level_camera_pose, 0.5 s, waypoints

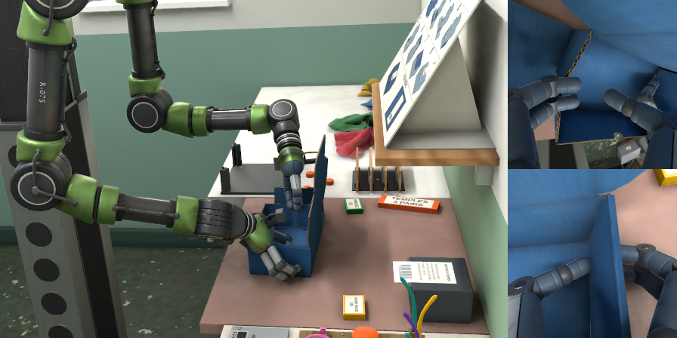R 47 761 1249, 71 70 -9, -18 5 -98, 22, tips 0 -10 129, 12 29 131, -12 29 131. L 56 711 1419, 5 94 -34, 6 -34 -94, 24, tips 0 21 130, 12 -20 130, -12 -21 131. Base. Camera 776, -3 39 92, 100 7 0
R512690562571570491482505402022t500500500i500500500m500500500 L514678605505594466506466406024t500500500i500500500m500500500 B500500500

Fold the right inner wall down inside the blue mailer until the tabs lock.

R512687562572569491484505401006t500502499i500495498m500491497 L514679605504594465506465406027i500496502m500498501
